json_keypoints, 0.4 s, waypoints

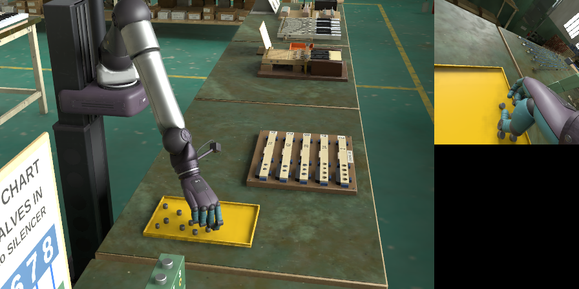R 455 -477 842, 0 0 -100, 71 -71 0, 16, tips 17 25 106, 17 69 108, 6 43 74, -10 40 66, -21 39 60. Base. Camera 697 -1621 1621, -17 89 -42, 98 18 0
{"arm": {"points": [455.4, -477.5, 961.7, 442.7, -464.4, 841.7, 468.1, -489.7, 841.6], "thumb": [16.7, 25.2, 105.9], "index": [17.0, 68.8, 107.7], "middle": [5.8, 43.3, 73.8], "ring": [-9.6, 40.2, 65.6], "little": [-21.4, 39.3, 59.6]}, "base": [0.0, 0.0, 0.000]}

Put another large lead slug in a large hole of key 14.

{"arm": {"points": [455.1, -477.4, 954.0, 442.3, -464.7, 834.0, 467.7, -490.0, 834.0], "thumb": [16.8, 24.8, 106.1], "index": [16.7, 69.2, 107.8], "middle": [6.3, 43.7, 73.4], "ring": [-9.6, 40.3, 65.6], "little": [-21.2, 39.1, 59.1]}, "base": [-0.1, 0.0, 0.000]}
